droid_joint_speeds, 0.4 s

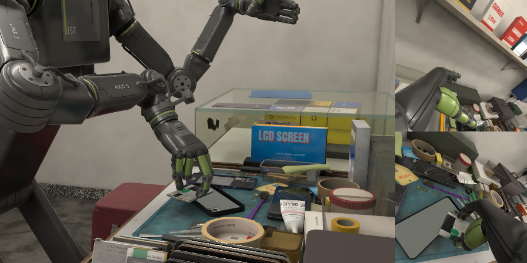R joints 46 36 -81 116 14 -97 101, 418 -139 51, 1 1 -100, 90 -43 1, 44, tips 14 16 124, 23 73 125, 7 77 126, -10 43 56, -22 42 51. L joints 35 19 23 111 65 -89 48, 519 241 417, 22 -92 -32, -97 -21 -8, 96, tips 15 12 123, 21 -106 124, 4 -106 125, -13 -107 122, -28 -104 102. Torso joints 449. Base. Camera 690 -953 349, -29 93 -21, 95 30 -1

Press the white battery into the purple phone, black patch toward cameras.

[0.02, -0.77, 0.06, -0.61, 0.10, -0.68, 0.74, 0.70, 0.000, 0.000, 0.000, 0.000, 0.000, 0.000, 0.000, 0.000, 0.000, 0.000, 0.000, 0.000, 0.000, 0.000, 0.000, 0.00, 0.00, 0.00, 0.00, 0.00, 0.00, 0.00, 0.00, 0.000, 0.000, 0.000, 0.000, 0.000, 0.000, 0.000, 0.000, 0.000, 0.000, 0.000, 0.000, 0.000, 0.000, 0.000, 0.001, 0.000, 0.000, 0.000]
